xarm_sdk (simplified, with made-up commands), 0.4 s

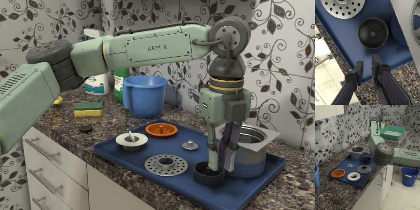R 703 -51 903, 0 0 -100, 95 -32 0, 16. Base. Camera 235 -420 1211, 60 73 -31, 78 -63 1
arm.set_servo_cartesian([702.9, -50.6, 903.2, -180.0, 0.0, 71.6])
arm.set_gripper_position(113)
base.move(0.0, 0.0, 0.0)

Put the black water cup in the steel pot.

arm.set_servo_cartesian([709.8, -37.3, 901.3, -180.0, 0.0, 79.1])
